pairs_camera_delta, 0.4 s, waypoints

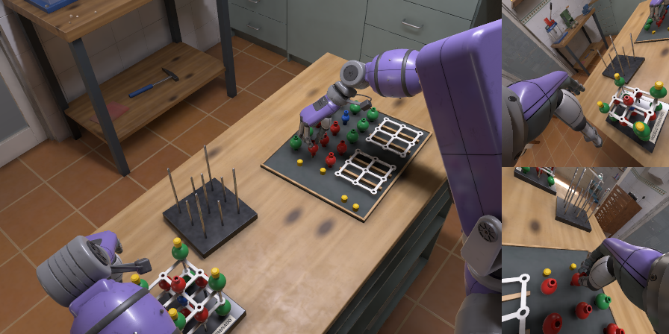R 177 -74 1299, 1 69 72, -97 17 -15, 3, tips 15 37 124, 24 57 126, 6 54 125, -10 41 61. L -231 191 803, 6 68 73, 30 68 -67, 96, tips 15 12 123, 21 -106 124, 4 -106 125, -13 -107 122. Base. Camera 978, -6 -68 -73

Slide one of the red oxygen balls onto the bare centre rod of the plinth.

R: position x=-38 y=-27 z=-65 grip=-3 thumb thumb_x=+1 thumb_y=+10 thumb_z=-3 index index_x=-2 index_y=-8 index_z=-3 middle middle_x=+0 middle_y=-4 middle_z=-2 ring ring_x=-1 ring_y=+1 ring_z=-4 | L: position x=+0 y=+0 z=+0 | base forward=+0 left=+0 turn_left=+0.0
